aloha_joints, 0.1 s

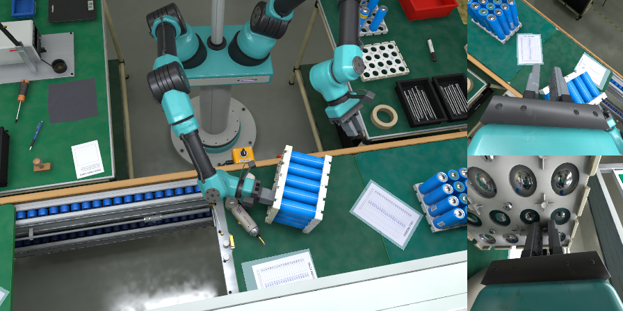R joints -10 62 67 95 54 129, 777 114 988, 35 94 0, -14 5 99, 14. L joints -5 15 91 103 -45 76, 653 353 1216, 68 48 -55, 58 -82 1, 20. Camera 1180 -141 2257, -41 10 -91, 10 99 7
[-0.079, 0.259, 1.597, 1.804, -0.789, 1.324, 0.21, -0.179, 1.082, 1.161, 1.651, 0.940, 2.255, 0.15]

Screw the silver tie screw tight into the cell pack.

[-0.079, 0.259, 1.597, 1.804, -0.789, 1.324, 0.21, -0.179, 1.083, 1.160, 1.650, 0.943, 1.811, 0.15]
